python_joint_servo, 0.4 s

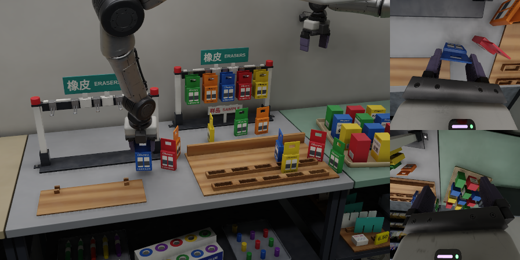R joints 20 49 -38 106 51 -91 32, 431 -329 1155, 0 1 -100, 7 -100 -1, 94. L joints 29 66 -96 85 21 -12 51, 301 459 960, 31 -14 -94, -40 -92 0, 52. Torso joints 719. Base. Camera -835 868 1583, 80 -42 -43, -46 -89 0
right.servo_j([0.355, 0.855, -0.657, 1.851, 0.887, -1.582, 0.561])
right.gripper.move(0.094)
left.servo_j([0.503, 1.146, -1.678, 1.491, 0.359, -0.217, 0.888])
left.gripper.move(0.052)
torso.move(0.719)
base.move(0.000, 0.000, 0.000)

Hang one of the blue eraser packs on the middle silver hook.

left.servo_j([0.740, 1.288, -1.870, 1.585, 0.606, -0.196, 0.747])
left.gripper.move(0.047)
